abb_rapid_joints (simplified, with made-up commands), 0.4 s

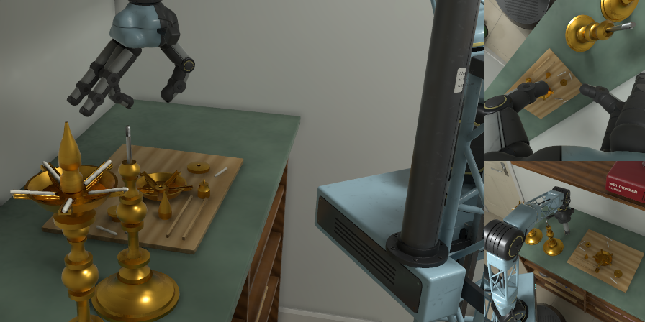R joints -31 14 26 108 -7 60 -38, 402 461 341, 0 1 -100, -13 99 1, 55, tips 0 -40 163, 30 125 157, 0 38 165, -30 125 157. Torso joints 547. Base. Camera -689 796 756, 81 -39 -43, -42 -91 3
MoveAbsJ [-31.0,13.9,25.8,107.6,-6.5,59.5,-38.3], v10, fine, tool0;
g_MoveTo 54.9;
Set_thumb [0.0,-40.1,163.2];
Set_index [30.3,124.6,157.0];
Set_middle [0.0,38.1,165.4];
Set_ring [-30.3,124.6,157.2];
Set_torso [546.8];
Set_base [0.0,0.0,0.0];

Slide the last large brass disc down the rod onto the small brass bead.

MoveAbsJ [-28.1,17.8,19.7,110.0,-7.3,52.9,-40.3], v300, fine, tool0;
g_MoveTo 54.8;
Set_thumb [0.0,-40.8,163.3];
Set_index [30.3,124.8,157.4];
Set_middle [0.0,38.3,165.7];
Set_ring [-30.3,124.0,157.9];
Set_base [0.1,0.0,0.0];
